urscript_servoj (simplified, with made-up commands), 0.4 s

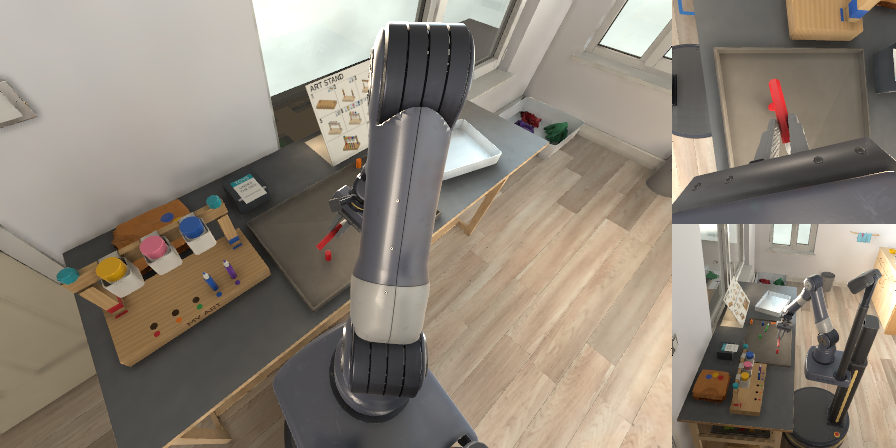R joints 36 37 108 -143 -45 5, 400 -126 136, 20 38 -90, 90 29 32, 16. Torso joints 527. Base. Camera 4 114 784, 51 -31 -80, -52 -86 0
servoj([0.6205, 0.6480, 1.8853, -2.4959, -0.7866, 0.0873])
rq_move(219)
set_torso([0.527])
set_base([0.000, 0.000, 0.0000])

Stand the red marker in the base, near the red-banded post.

servoj([0.2589, 0.4170, 2.1765, -2.1385, -0.3619, -0.2079])
rq_move(237)
set_base([0.000, 0.000, -0.0002])
